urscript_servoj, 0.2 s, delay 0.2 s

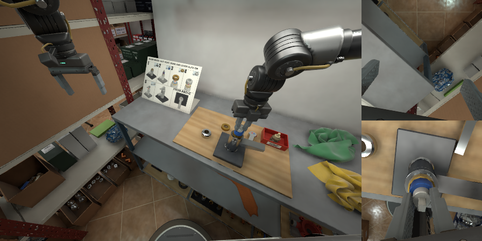R joints 129 35 -121 120 -69 24 -2, 459 -263 175, 0 -1 -100, -14 -99 1, 22. L joints 139 29 -129 85 -84 42 134, 542 327 309, 0 0 -100, 0 100 0, 110. Torso joints 722. Base. Camera 132 -3 541, 72 -3 -70, -4 -100 0
servoj([2.2576, 0.6186, -2.1204, 2.0932, -1.2020, 0.4152, -0.0360]) # right
rq_move(203) # right
servoj([2.4232, 0.4981, -2.2599, 1.4812, -1.4606, 0.7366, 2.3326]) # left
rq_move(0) # left
set_torso([0.722])
set_base([0.000, 0.000, 0.0000])

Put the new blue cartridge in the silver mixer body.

servoj([2.2361, 0.6216, -2.1233, 2.1021, -1.1937, 0.3886, -0.0289]) # right
rq_move(229) # right
set_base([0.000, 0.000, -0.0001])
